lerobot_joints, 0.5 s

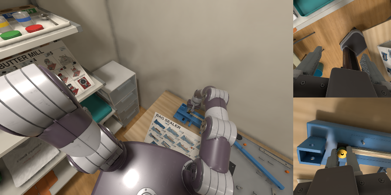R joints 7 68 13 62 0 38 -1, 557 -246 93, -1 0 -100, -9 -100 0, 22. L joints 63 -11 18 125 0 48 -35, 172 411 391, 0 1 -100, 48 -88 0, 94. Torso joints 797. Base. Camera 14 17 905, 59 13 -80, 22 -97 0
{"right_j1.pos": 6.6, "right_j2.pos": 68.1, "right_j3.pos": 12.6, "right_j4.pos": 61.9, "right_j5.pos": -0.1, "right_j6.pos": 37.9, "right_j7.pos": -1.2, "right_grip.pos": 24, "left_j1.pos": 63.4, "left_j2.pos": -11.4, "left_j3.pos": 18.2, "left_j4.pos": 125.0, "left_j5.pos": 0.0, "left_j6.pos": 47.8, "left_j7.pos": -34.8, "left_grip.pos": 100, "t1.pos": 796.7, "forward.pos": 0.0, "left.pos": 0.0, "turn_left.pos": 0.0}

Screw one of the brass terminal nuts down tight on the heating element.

{"right_j1.pos": 6.4, "right_j2.pos": 68.0, "right_j3.pos": 13.0, "right_j4.pos": 61.3, "right_j5.pos": -0.3, "right_j6.pos": 37.9, "right_j7.pos": 65.9, "right_grip.pos": 0, "left_j1.pos": 63.3, "left_j2.pos": -11.3, "left_j3.pos": 18.2, "left_j4.pos": 125.0, "left_j5.pos": 0.0, "left_j6.pos": 47.8, "left_j7.pos": -34.7, "left_grip.pos": 100, "t1.pos": 796.7, "forward.pos": 0.0, "left.pos": -0.1, "turn_left.pos": 0.0}
